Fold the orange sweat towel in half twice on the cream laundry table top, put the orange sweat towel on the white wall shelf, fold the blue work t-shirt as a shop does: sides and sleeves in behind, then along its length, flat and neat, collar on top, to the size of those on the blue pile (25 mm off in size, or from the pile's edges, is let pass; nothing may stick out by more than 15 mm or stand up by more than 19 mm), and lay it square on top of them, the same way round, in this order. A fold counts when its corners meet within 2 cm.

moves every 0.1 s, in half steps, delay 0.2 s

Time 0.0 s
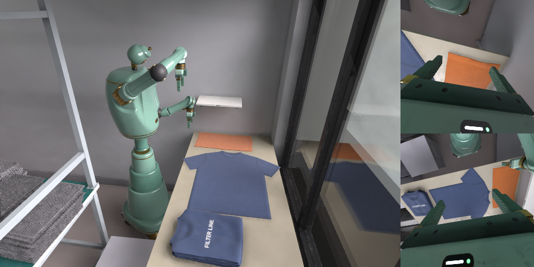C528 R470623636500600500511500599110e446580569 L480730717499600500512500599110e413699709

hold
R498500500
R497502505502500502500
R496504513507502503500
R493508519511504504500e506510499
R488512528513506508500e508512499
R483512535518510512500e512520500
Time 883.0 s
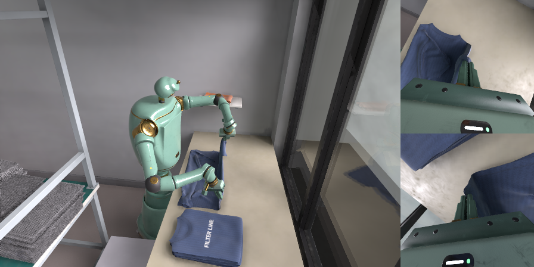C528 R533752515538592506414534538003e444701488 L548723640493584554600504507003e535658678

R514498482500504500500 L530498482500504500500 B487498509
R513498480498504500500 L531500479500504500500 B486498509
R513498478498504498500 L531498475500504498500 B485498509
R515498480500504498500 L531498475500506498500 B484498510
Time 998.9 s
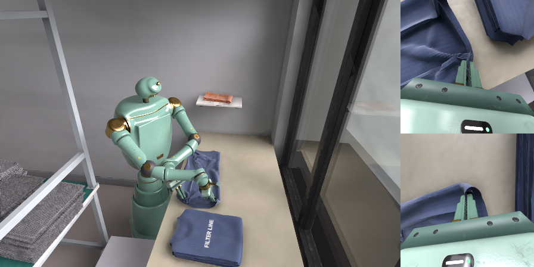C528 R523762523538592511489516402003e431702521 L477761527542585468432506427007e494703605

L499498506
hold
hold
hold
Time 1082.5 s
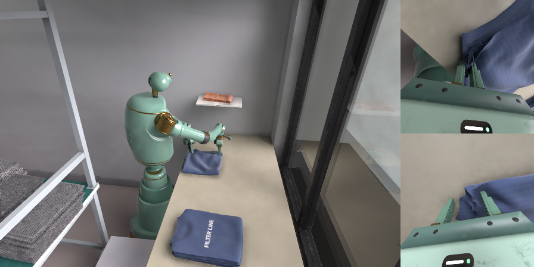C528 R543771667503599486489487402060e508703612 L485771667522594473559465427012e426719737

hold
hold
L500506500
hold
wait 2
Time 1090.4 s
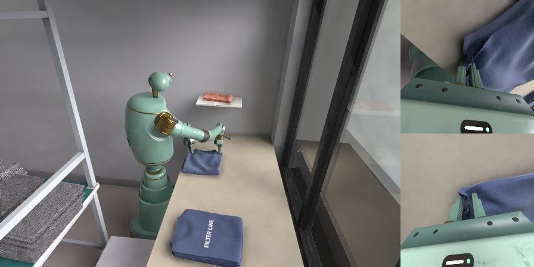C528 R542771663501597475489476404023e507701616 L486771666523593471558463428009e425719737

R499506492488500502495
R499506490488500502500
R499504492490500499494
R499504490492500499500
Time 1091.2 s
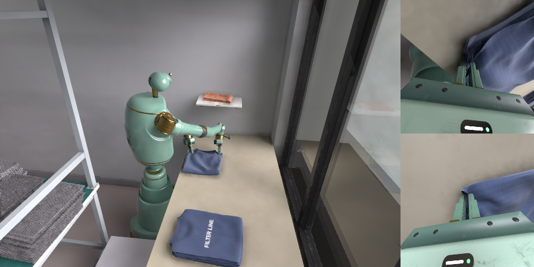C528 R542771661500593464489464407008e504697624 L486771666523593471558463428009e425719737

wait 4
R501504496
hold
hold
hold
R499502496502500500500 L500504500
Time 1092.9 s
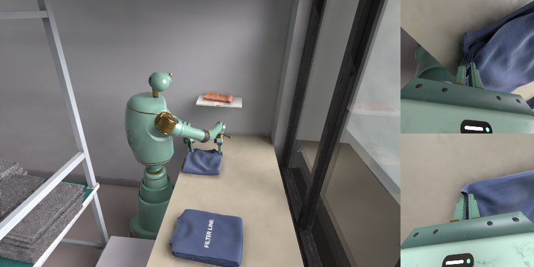C528 R542766660500596471490471405007e509702612 L486766666522595479558470424008e430718735

R499480492506500499500 L497482492508502499500
R499482492506500499500 L497484492508502499500
R497486494 L499486494508502499500
R499490494502500500500 L499488496
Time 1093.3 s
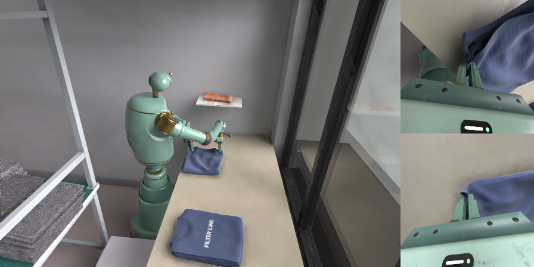C528 R542762659501597476490476403007e511703606 L486762664523596485556474422008e434717734

R499492496 L499492496504502501500
R498496498502500502500
hold
R500500498500500500500
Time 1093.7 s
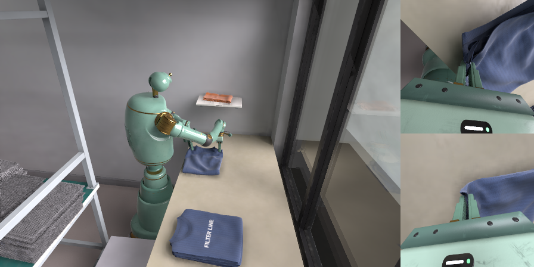C528 R542760658501597478490478403007e512704604 L486761664523597488555477420008e437716733

hold
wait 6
R499492496502500500500 L499492496
R501486492 L501486490504502499500
R504478485504500499500 L502478484506504499500
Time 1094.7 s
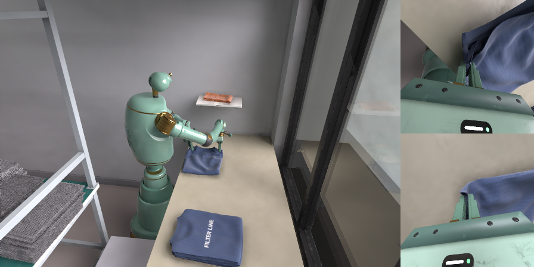C528 R542760658501597478490478403007e512704603 L486761664523597488556477420008e437716733

R505472481508500499500 L505472481508504501500
R505466477510500499500 L505466477508504501500
R506462473508502499500 L506462473510506501500
R506460473508502499500 L506460471510506501500
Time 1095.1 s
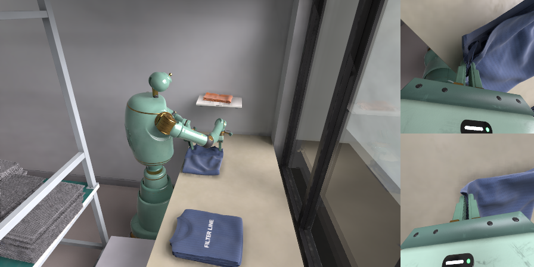C528 R543755655502598482490482402007e515703596 L487755660523597491553480418008e444713729

R506460473510500499500 L504460471510506501500
R504462473510500501500 L504460473510506501500e548472469
R504462471510500501500 L504460471510506501500
R504462469508500499500 L504462469508506501500
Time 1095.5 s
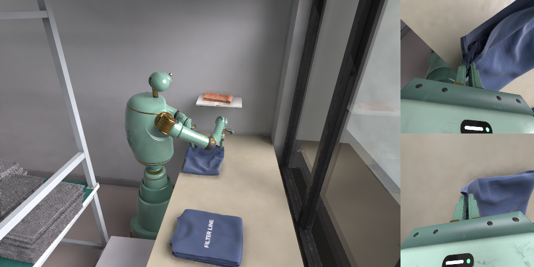C528 R544747649503599489489490401007e518702586 L488747654523597497550486414008e456707722

R504462469506502499500 L504462469506506499500
R501462467504502501500 L501462467504506499500
R501462467506502501500 L501462465504506499500
R501462465506502499500 L501464465506506499500
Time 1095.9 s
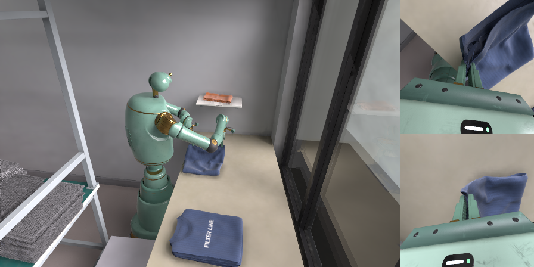C528 R545739642504600495488496401007e521698577 L489739647523597502546491412008e465699716

R501462464506502499500 L501464465506506499500
R501464465506500499500 L501462465504506499500e527464462
R501464467506500499500 L499462466504506499500
R501462467504502499500 L499464468506506499500
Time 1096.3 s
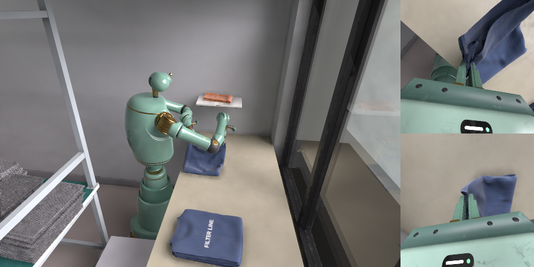C528 R545731635504600500487500401007e522694567 L489731640524597505542494409008e472690708

R501462467504502501500e501484465 L502462469506506499500
R501462467506502501500 L504462473504506497500
R502462471506502499500 L503462477504506497500
R502460473506502499500 L504460483504506499500
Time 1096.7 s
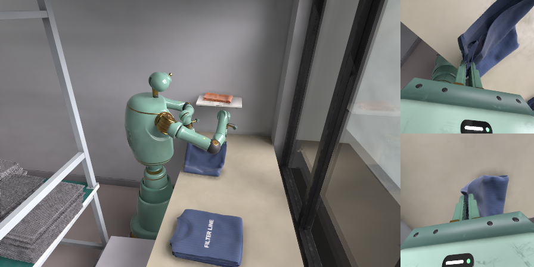C528 R546723628504600504487505401007e522690559 L489723633525597507538497407008e477680700

R502458475506502499500 L506458487506508499500
R507456479504504499500 L508456489506510497500e506466483
R509456480504506499500 L509456491506510497500
R510456482504506499500 L511456492504510497500e504454489
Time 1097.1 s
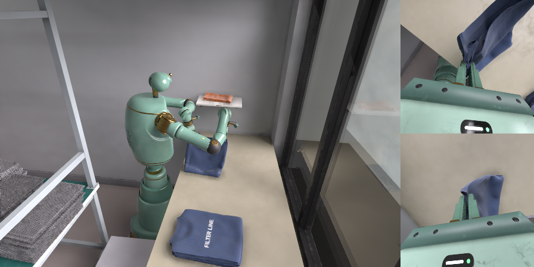C528 R546714622506599508485509402007e522684553 L491714630527596510533500406008e479672696

R510454482504506499500 L513454492504510497500e505444491
R512452484502506500500 L513452492506512497500e503450490
R514452482502506500500 L513452492506512499500
R514452482504506499500 L513452494506510497500
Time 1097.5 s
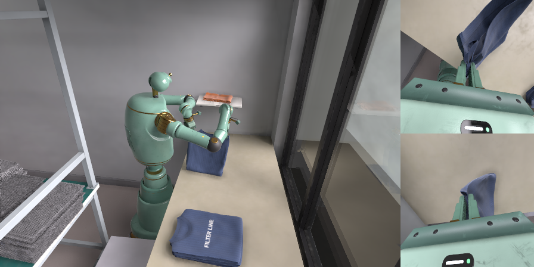C528 R549703618507599511480512403007e523678550 L494703628530595511524504403008e480661693

R512454482504506499500 L516454496506510497500e497450490
R511456480504508499500 L516456496506512497500e495452497
R509458480504508499500 L516458498506514497500e495466497
R509460477506514497500e492470475 L516458500507520495500e493474497
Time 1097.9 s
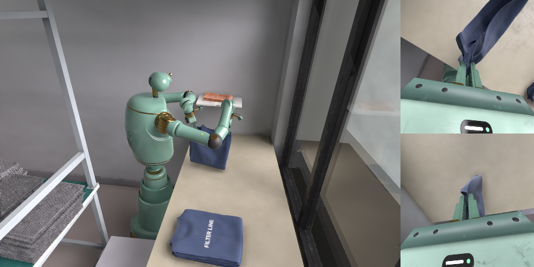C528 R552693614507599513475515404007e523671547 L497693626532594513516508402008e479651691

R508460475510520497500e487472468 L518458501509524495500e496470501
R506462471510522497500e485480468 L521462505511528494500e495468505
R506462471510520497500 L523464509511528494500e495474509
R506466473510518497500 L522468511511526492500e496484511
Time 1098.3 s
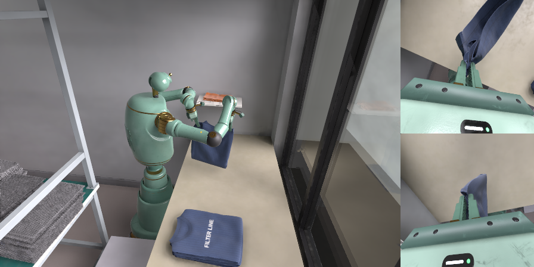C528 R554686609511598517465520408007e520666541 L501686627537592513502513401008e478645692

R504472475508516497500 L518472512509522495500e497494508
R503480479506514497500 L514478510508516497500e499498508
R500486486504510497500 L509486507504510497500e499496504
R499492492 L504492501502506498500e498494502
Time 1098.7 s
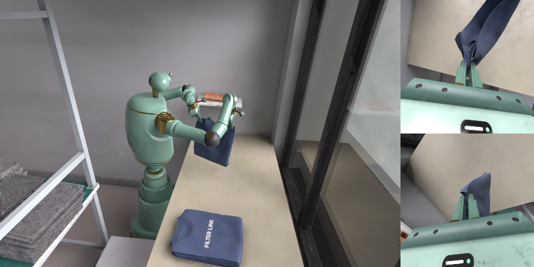C528 R556679603516596521454526415007e517664536 L506679629543590513485521403008e478643693

R500496498 L500496500
hold
hold
hold
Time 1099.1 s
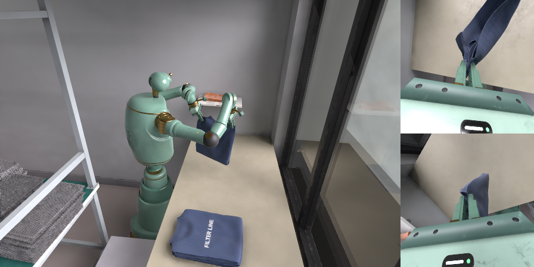C528 R556678602517596522452528417007e517663535 L507678629544589512482522404008e477642694

hold
hold
hold
hold
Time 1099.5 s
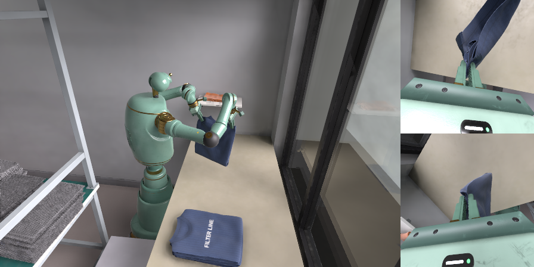C528 R556678602517596522452527417007e517663535 L507678629544589512482522404008e477642694

hold
hold
hold
hold
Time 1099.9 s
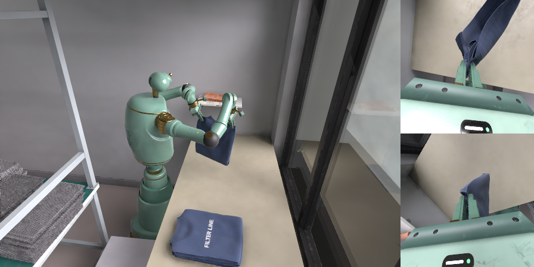C528 R556678602517596522452527417007e517663535 L507678629544589512482522404008e477642694

hold
hold
hold
hold
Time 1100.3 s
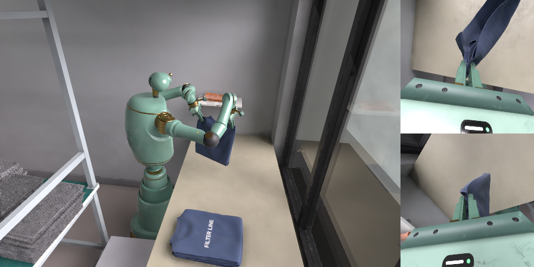C528 R556678602517596522452527417007e517663535 L507678629544589512482522404008e477642694

hold
hold
hold
hold
hold
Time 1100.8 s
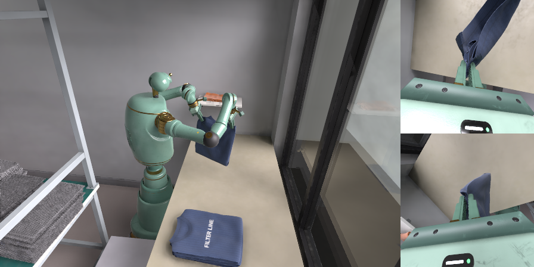C528 R556678602517596522452527417007e517663535 L507678629544589512482522404008e477642694

hold
B500500499
B501499494
B503499485
B504498475
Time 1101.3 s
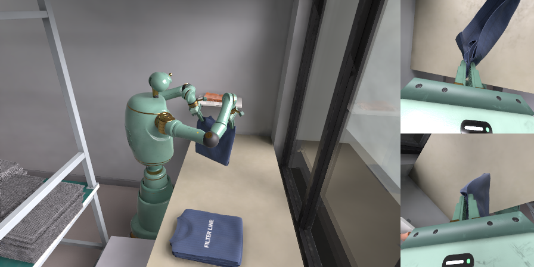C528 R556678601518596521451527417007e517663535 L507678629544589512481522404008e478642693

B505497466
B507497458
B509496450
B510495442
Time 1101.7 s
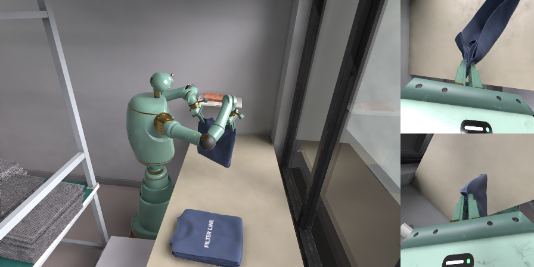C528 R555678587520596520443527422007e510663525 L509678619545589507472522407008e487642687

B510494435
B511494430
B512493426
B513493422
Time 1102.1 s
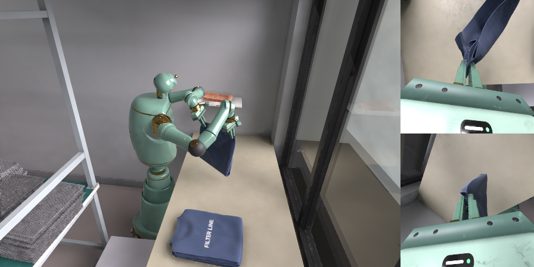C528 R550678560523596516430528435007e493663508 L511678601546589499454522414008e502642671

B513493420
B513493419
B513492419
B513493420
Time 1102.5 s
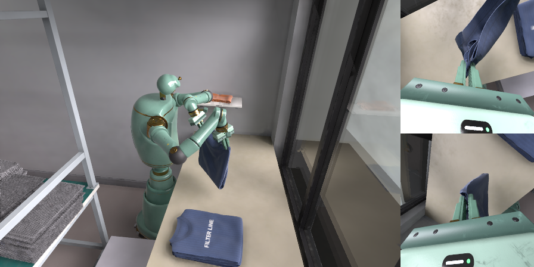C528 R536678528526596510416528453007e469663491 L508678577544589488435522427008e516642648

B513493423
B512493427
B511494431
B510495437
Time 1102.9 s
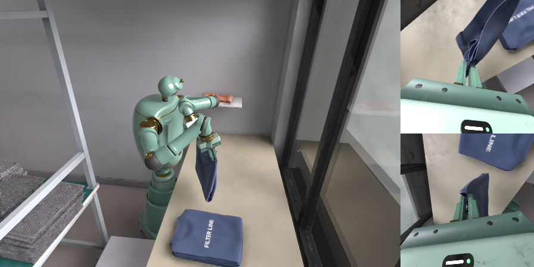C528 R516678502528596504407528474007e442663481 L500678556540589478420522444008e524642622

B509495444
B508496451
B507497459
B506497468
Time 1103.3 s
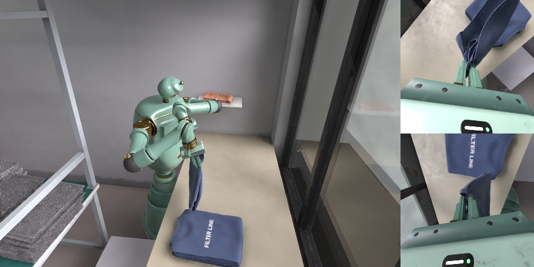C528 R496678484528596498404528492007e421663478 L490678540535589471411522460008e526642603

B504498477
B502499487
hold
hold
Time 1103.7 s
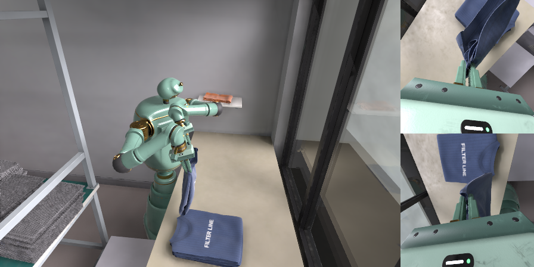C528 R489678479528596497404528498007e412663478 L486678536534589469409522466008e526642595

hold
hold
hold
hold
